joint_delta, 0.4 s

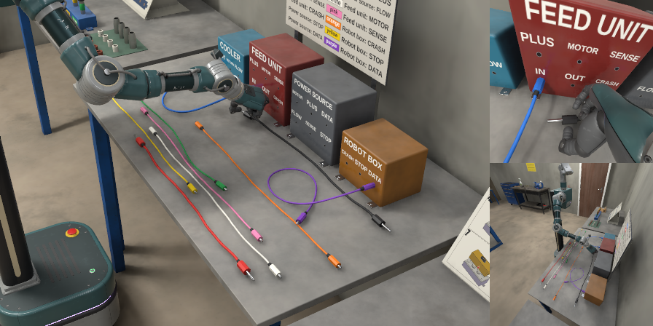R joints 19 41 -22 70 59 -38 17, 603 -319 23, 10 41 -91, 97 -24 -1, 21, tips 17 22 106, 17 72 108, 6 43 74, -10 40 66, -21 39 59. Torso joints 808. Base. Camera -222 -1772 989, 40 72 -57, 87 -49 0

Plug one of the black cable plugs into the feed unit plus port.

R481462521502352518657501t500500500i500500500m500500500r500500500l500501500 B500500500
